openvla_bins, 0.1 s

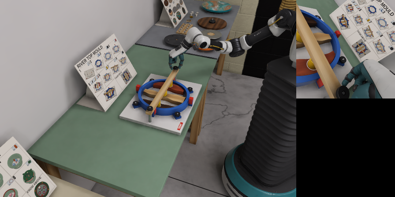R 165 -191 1628, 1 79 62, -99 9 -10, 19, tips 13 22 124, 18 68 126, 6 45 70, -10 41 62, -22 40 56. Base. Camera 970, -1 -79 -61

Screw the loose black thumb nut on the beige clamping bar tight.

128 128 128 128 128 128 30 125 131 128 131 126 128 128 128 128 128 128 128 128 128 128 128 128 128
